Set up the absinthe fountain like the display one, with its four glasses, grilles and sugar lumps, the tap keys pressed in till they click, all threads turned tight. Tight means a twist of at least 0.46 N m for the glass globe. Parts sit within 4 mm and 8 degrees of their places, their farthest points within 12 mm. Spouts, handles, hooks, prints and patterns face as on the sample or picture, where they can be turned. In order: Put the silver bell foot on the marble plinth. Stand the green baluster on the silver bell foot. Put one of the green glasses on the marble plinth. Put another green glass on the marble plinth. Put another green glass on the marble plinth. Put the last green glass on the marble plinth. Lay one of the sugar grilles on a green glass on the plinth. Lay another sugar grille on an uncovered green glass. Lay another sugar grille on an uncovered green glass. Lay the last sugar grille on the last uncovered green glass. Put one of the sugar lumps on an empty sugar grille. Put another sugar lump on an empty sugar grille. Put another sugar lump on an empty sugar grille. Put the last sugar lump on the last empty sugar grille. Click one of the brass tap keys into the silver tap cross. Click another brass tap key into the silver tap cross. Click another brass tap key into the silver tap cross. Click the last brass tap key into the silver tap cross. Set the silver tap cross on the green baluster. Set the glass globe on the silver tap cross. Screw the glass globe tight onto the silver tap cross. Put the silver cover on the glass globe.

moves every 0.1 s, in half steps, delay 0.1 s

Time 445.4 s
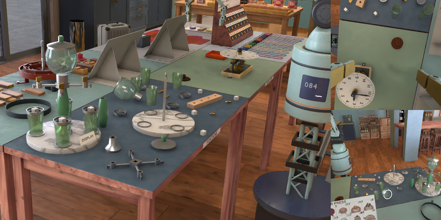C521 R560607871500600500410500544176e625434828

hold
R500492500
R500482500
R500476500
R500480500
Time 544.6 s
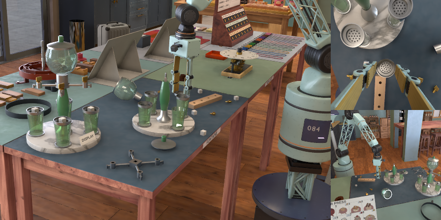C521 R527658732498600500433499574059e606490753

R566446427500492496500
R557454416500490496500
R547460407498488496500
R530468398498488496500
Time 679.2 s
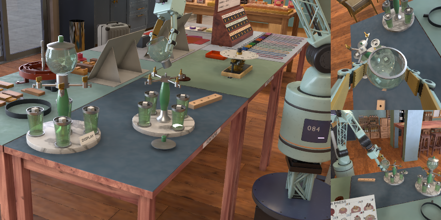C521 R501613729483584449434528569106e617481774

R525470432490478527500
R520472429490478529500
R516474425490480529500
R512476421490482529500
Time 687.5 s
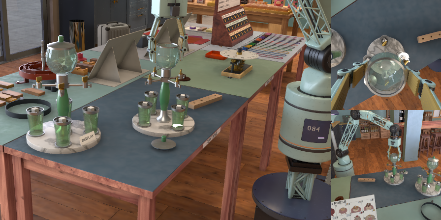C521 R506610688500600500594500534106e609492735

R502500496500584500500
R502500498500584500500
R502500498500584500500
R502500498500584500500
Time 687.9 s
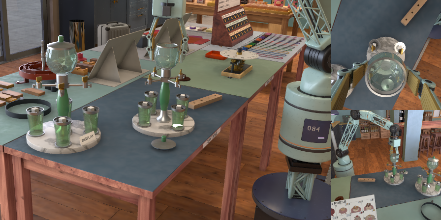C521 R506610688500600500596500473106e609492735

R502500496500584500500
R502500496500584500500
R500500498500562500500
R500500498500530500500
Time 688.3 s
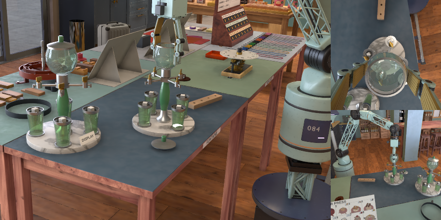C521 R507610687500600500564500423106e609492735

hold
hold
R500500498500500500510
hold
hold
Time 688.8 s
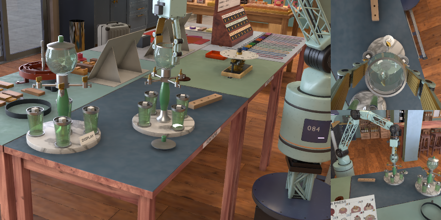C521 R507610687500600500558500419107e609492735

hold
hold
hold
R500500500500492500500
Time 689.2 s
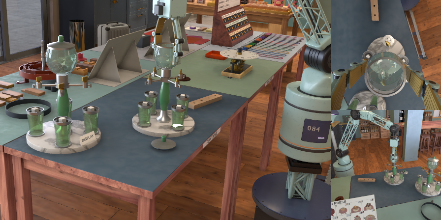C521 R507610687500600500558500419116e609492735

R500500500500462500500
R500500500500432500500
R500500500500420500500
R500500500500418500500
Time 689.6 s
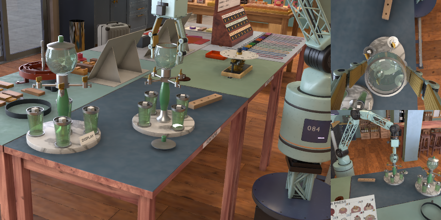C521 R507610687500600500582500443116e609492735

R502500500500418500500
R502500500500418500500
R500500500500418500500
R498500500500418500500
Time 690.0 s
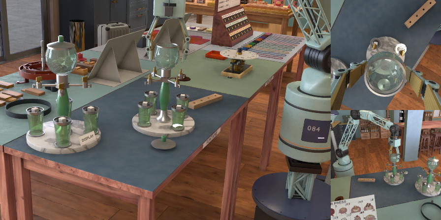C521 R507610687500600500600500500116e609492735

R500500500500418500500
R500500500500420500500
R500500500500418500500
R500500500500418500500
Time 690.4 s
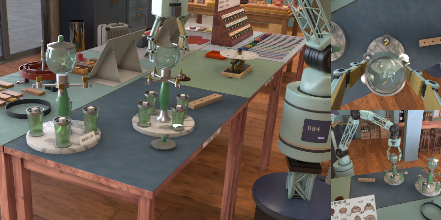C521 R507610687500600500582500557116e609492735

R500500500500418500500
R500500500500420500500
R500500500500418500500
R500500500500418500500
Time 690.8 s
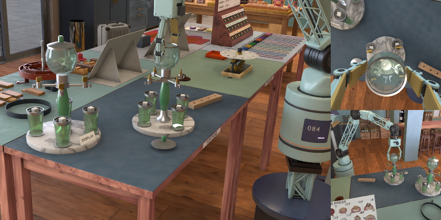C521 R507610687500600500535500594116e609492735

R500500500500420500500
R500500500500420500500
R500500500500418500500
R500500500500418500500
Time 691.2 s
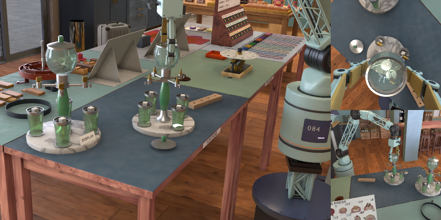C521 R507610687500600500475500597116e609492735

R500500500500418500500
R500500500500418500500
R500500500500418500500
R500500500500420500500
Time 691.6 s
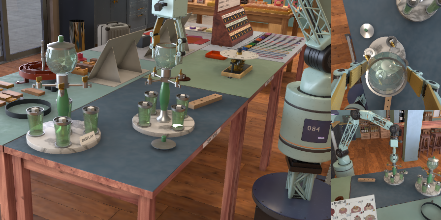C521 R507610687500600500424500565116e609492735

R500500500500420500500
R500500500500418500500
R500500500500418500500
R500500500500418500500
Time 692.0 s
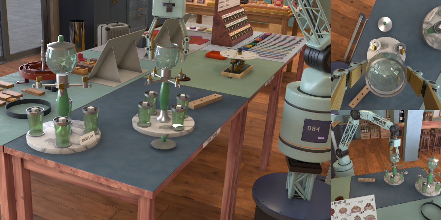C521 R507610687500600500400500509116e609492735

R500500500500418500500
R500500500500418500500
R500500500500420502500
R500500500500420502500
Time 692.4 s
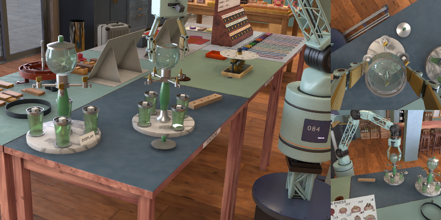C521 R507610687500600500413500451116e609492735

R500500500500418500500
R500500500500418500500
R500500500500418500500
R500498500500418500500
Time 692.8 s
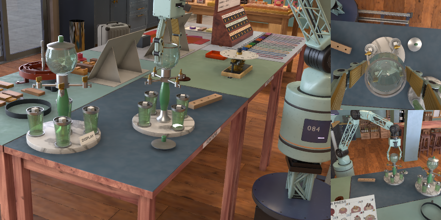C521 R507610687500600500457500410116e609492735

R498500500500418500500
R500502500500432500500
R502500500500464500500
hold
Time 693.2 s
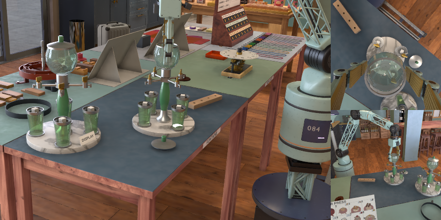C521 R507610687500600500509500400116e609492735

R500500500500500500500
R500500500500500500488
hold
hold
hold
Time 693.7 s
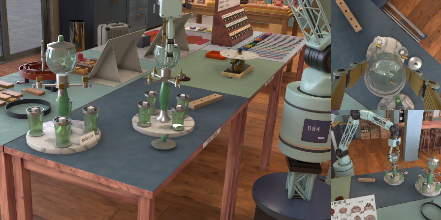C521 R507610687500600500510500401113e609492735

hold
hold
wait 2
R498502498500534500500
R498502498500568500500
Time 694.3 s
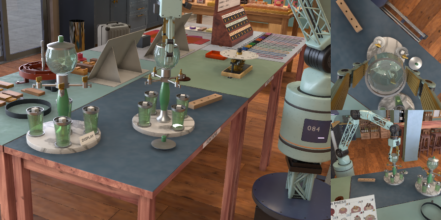C521 R507610687500600500508500400106e609492735

R500502498500584500500
R500502498500584500500
R500502498500584500500
R500502500500582500500
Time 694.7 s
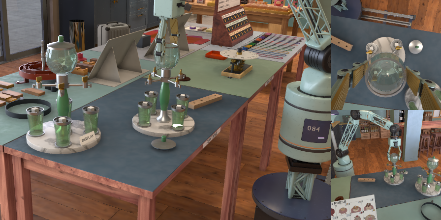C521 R507610687500600500450500413106e609492735

R500502500500582500500
R500502500500582500500
R500502500500582500500
R500502500500580500500
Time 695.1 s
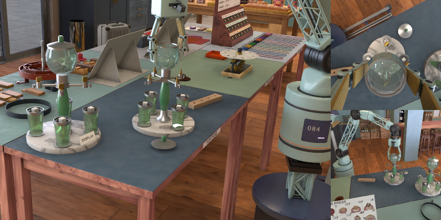C521 R507610687500600500409500458106e609492734

R500502500500580500500
R502502500500582500500
R502502500500582500500
R502502500500582500500
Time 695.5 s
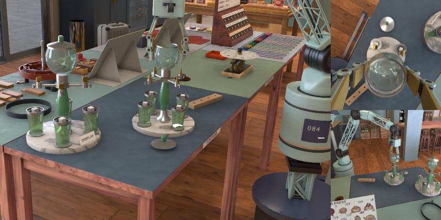C521 R506610687500600500402500517106e609492735

R502502500500582500500
R502502500500582500500
R504502500500582500500
R504502500500580500500
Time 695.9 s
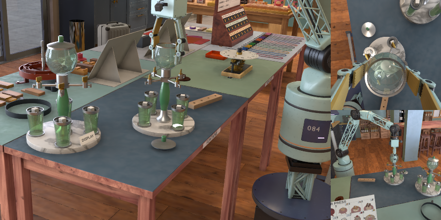C521 R506610687500600500429500571106e609492735

R504502500500580500500
R504502500500582500500
R504502500500582500500
R504502498500582500500
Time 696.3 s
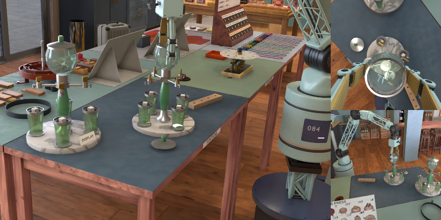C521 R506610687500600500482500598106e609492735

R504502498500580500500
R504502498500582498500
R504502498500582498500
R504502498500582500500
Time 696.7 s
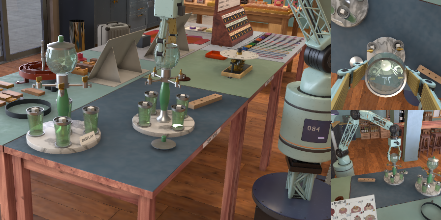C521 R506610688500600500549500587106e609492735

R504502496500580500500
R504502496500580498500
R502502496500582498500
R502502496500582500500
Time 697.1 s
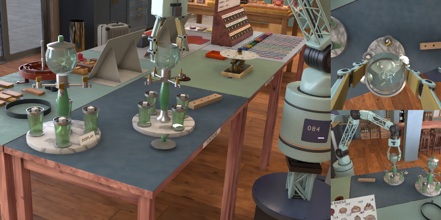C521 R506610688500600500590500544106e609492735

R502502496500582500500
R502502496498582500500
R502502496498580500500
R500502496500580500500
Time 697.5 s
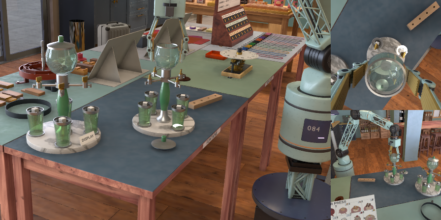C521 R507610688500600500599500485106e609492735

R500502496500582500500
R500502496498582500500
R500502496498582500500
R500500496500572500500
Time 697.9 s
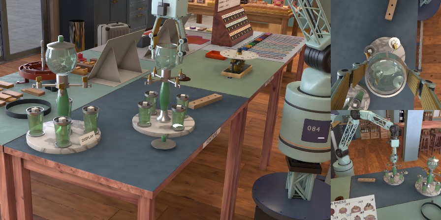C521 R507610688500600500577500437106e609492735

R500500496500540500500
R498500496500512500500
hold
hold
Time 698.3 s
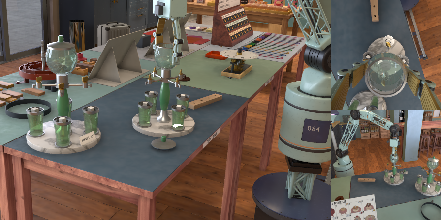C521 R507610687500600501558500418106e609492735

R500500500500500500500
hold
hold
R500500498
R500500498500500500510
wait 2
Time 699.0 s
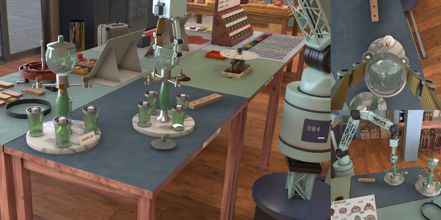C521 R507610687500600501557500418106e609492735

hold
R500500500500494500500
R500500500500468500500
R500500500498442500500
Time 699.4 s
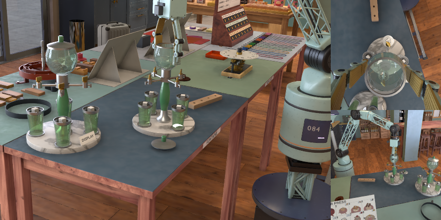C521 R507610687500600501558500419116e609492734

R500500500498428500500
R498500500500424500500
R498500498500420500500
R500500500500418500500
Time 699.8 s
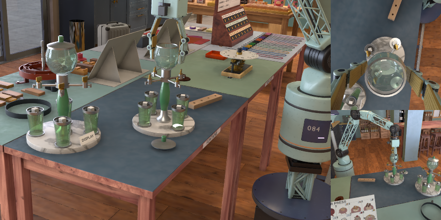C521 R507610687500600500593500463116e609492734

R500500500500420500500
R500500500500420500500
R500502500500418500500
R502500500500418500500
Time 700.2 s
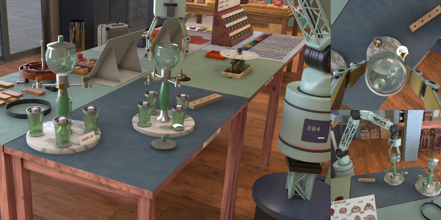C521 R507610687500600500599500515116e609492734

R500500500500418500500
R500500500500418500500
R500500500500420500500
R500500500500420500500
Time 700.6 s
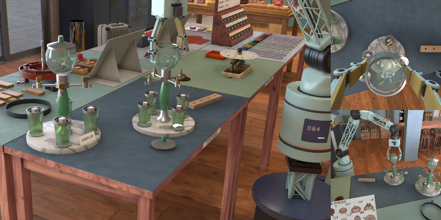C521 R507611687500600500572500569116e609492734

R500500500500418500500
R500500500500418500500
R500500500500418500500
R500500500500418500500
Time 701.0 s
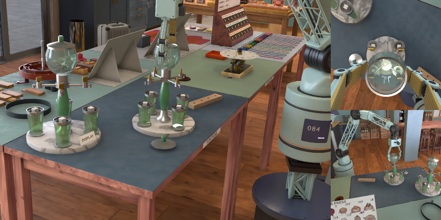C521 R507611687500600500520500598116e609492735

R500500500500418500500
R500498500500420500500
R498500500500420500500
R498500500500418500500
